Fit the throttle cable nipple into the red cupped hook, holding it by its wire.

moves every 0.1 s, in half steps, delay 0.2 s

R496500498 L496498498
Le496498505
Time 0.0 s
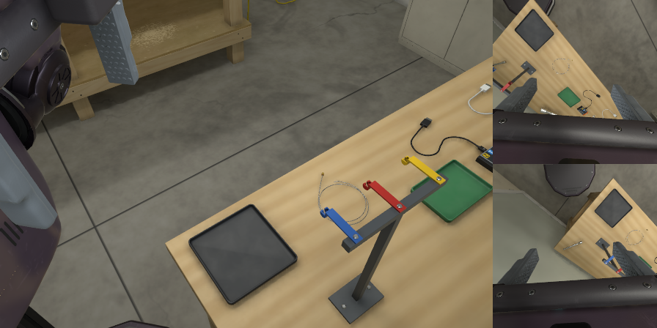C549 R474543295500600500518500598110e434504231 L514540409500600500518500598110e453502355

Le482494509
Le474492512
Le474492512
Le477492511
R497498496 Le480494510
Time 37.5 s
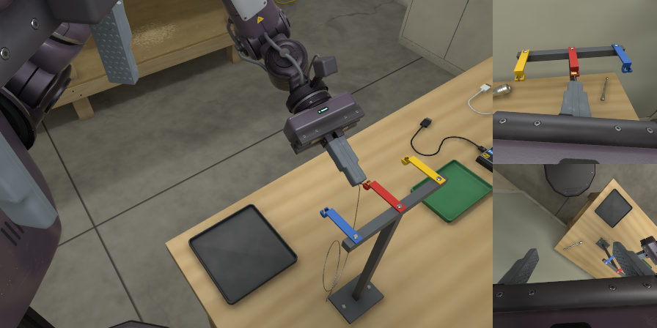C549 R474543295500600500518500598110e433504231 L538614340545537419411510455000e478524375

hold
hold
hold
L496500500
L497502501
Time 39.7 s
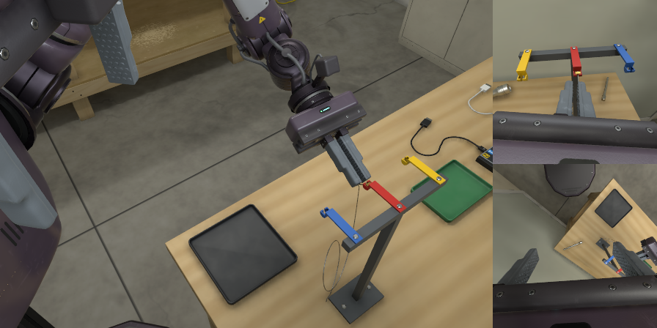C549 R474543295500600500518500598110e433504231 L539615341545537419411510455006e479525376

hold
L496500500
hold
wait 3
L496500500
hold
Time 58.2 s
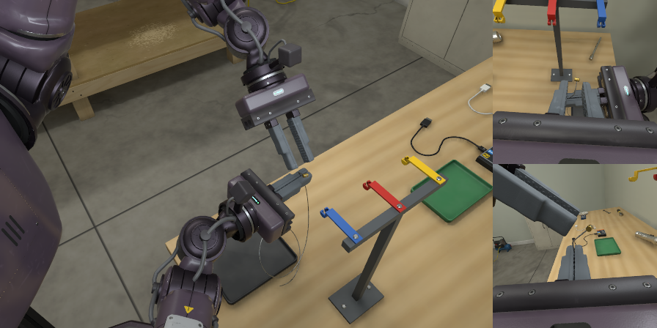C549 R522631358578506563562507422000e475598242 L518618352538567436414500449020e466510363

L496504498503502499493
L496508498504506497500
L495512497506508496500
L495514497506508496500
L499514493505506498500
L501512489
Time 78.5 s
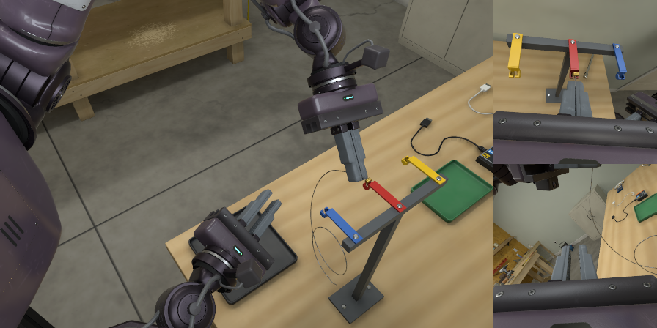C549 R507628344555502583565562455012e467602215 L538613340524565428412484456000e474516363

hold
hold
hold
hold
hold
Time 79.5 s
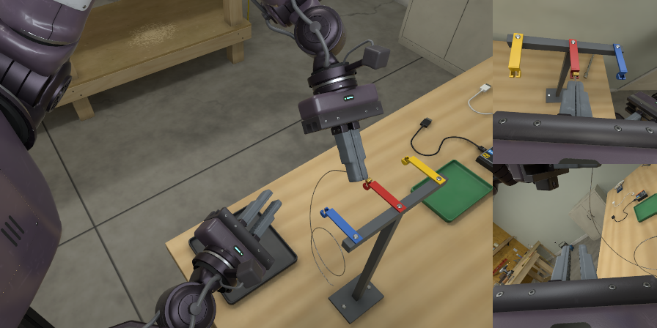C549 R507628345555502583565562455012e467602215 L538613340524565428412484456000e474516363

L497504496
L497504496
L499504497
L499506497
L497506496498500499500
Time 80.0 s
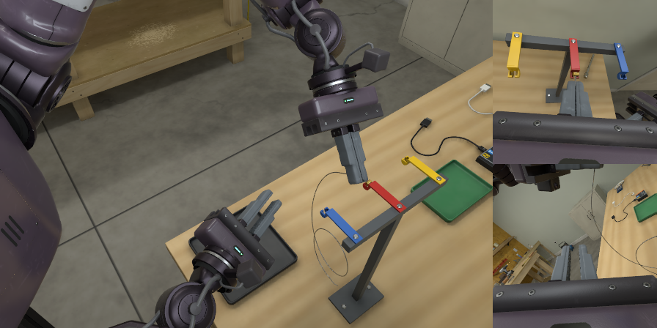C549 R507628345555502583565562455012e467602215 L538614340524565428412484456000e474517363

L497504496492500494500
L497502496485500489500
L499500497482500487500
L499500497482500487500e522530528
L498500495484500488500
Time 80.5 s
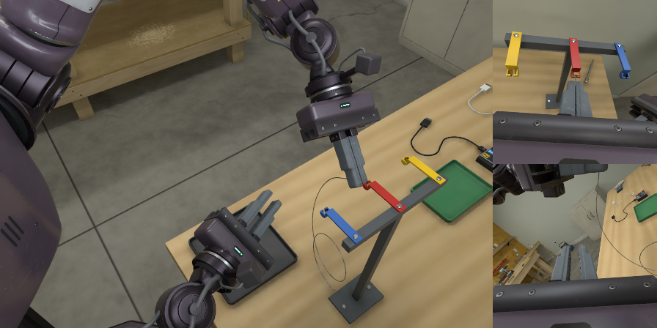C549 R507628345555502583565562455012e467602215 L538615339528555422411486458000e477520369

L498502495485500491500e522530515
hold
hold
hold
L496498498
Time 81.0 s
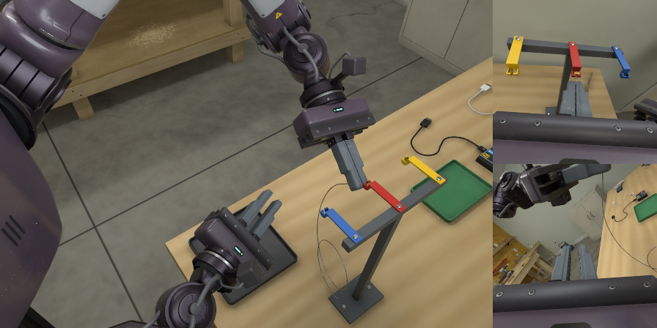C549 R507628345555502583565562455012e467602215 L539616339532545416410488459000e481525371

hold
L496498498500500500510
hold
hold
hold
hold
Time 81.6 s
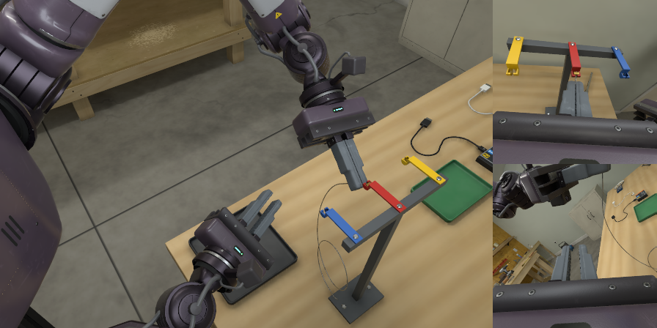C549 R507628345555502583565562455012e467602215 L538616339532545416410487459000e481525372

hold
hold
hold
hold
hold
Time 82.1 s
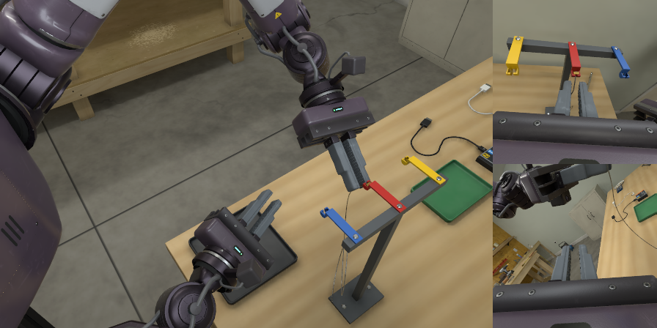C549 R507628345555502583565562455012e467602215 L538616339532545416410487459010e480525372

hold
hold
hold
hold
hold
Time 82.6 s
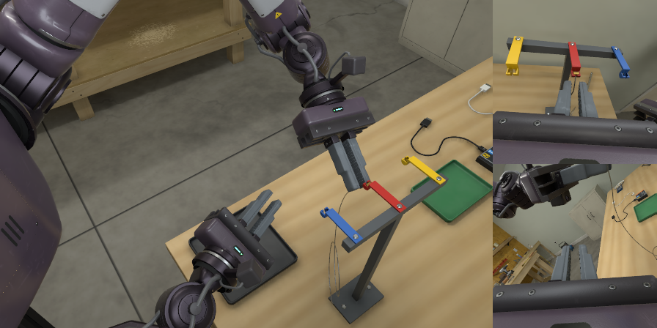C549 R507628345555502583565562455012e467602215 L538616339532545416410487459010e481525372

hold
hold
hold
hold
hold
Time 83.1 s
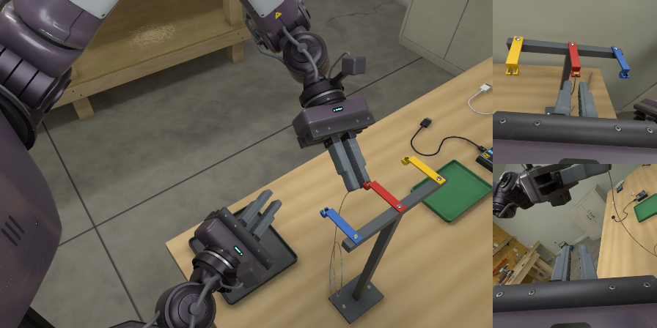C549 R507628345555502583565562455012e467602215 L538616339532545416410487459010e481525372

hold
hold
hold
hold
hold
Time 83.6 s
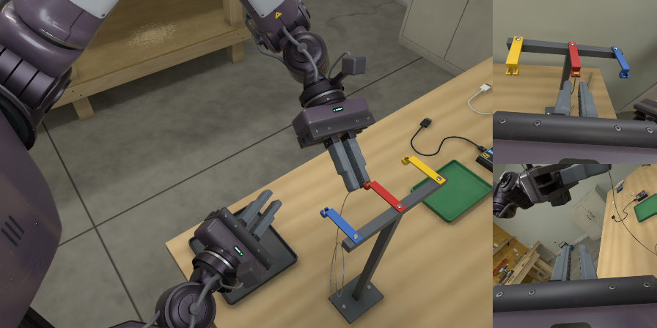C549 R507628345555502583565562455012e467602215 L538616339532545416410487459010e481525372

hold
R496498498500500500524 L495494506501500498526
L490488517e490496522
L484482530e480492539
L480480539e471490548
L473480547e463492556
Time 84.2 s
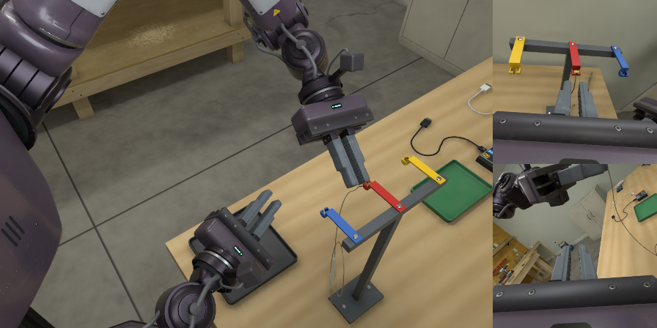C549 R507628344555502583565562455012e467602215 L537614342532545417410488459010e478523376

L468482554e457494559
R499498497 L466484555e459496554
L466486553e461498550
L472488542e470502537
L478490532
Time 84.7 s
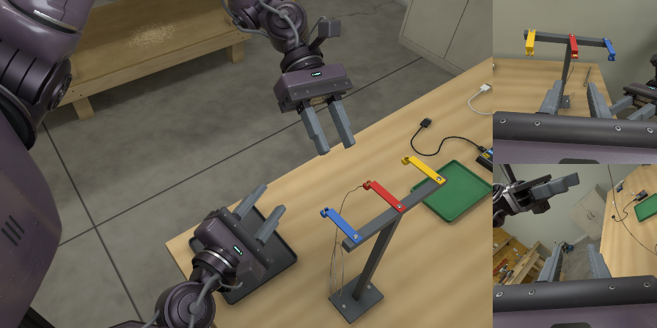C549 R507628345555502583565562455036e467602215 L530610357532545417410488459036e465520391

L489494515
L495496502
hold
hold
hold
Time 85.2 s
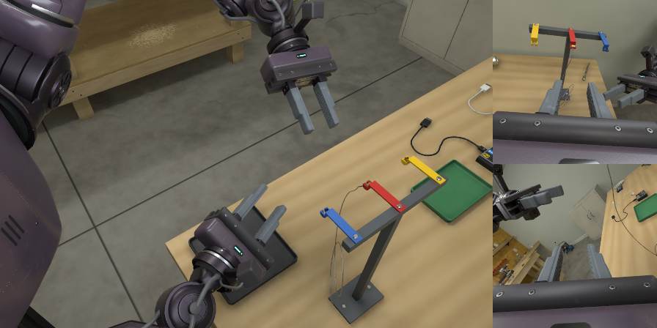C549 R507628344555502583565562455036e467602215 L527608363532545417410488459036e463520393

hold
R496498500
hold
L498498499
hold
L496498498
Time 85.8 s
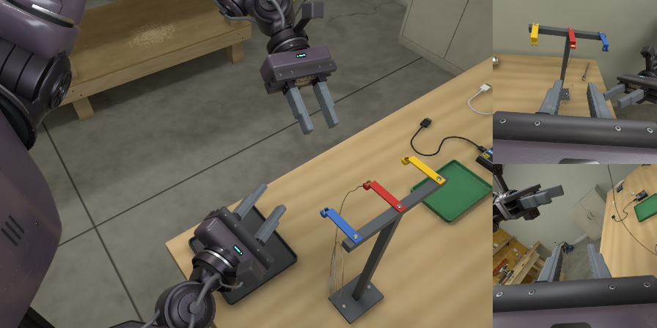C549 R507628345555502583565562455036e467602215 L527608363532545417410488459036e463520393

hold
hold
hold
hold
hold
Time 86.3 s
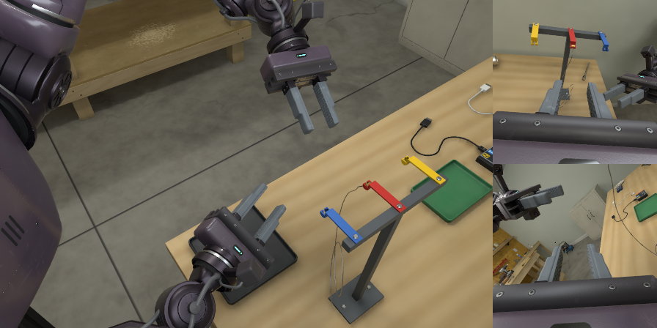C549 R507628345555502583565562455036e467602215 L527608363532545417410488459036e463520393

hold
hold
hold
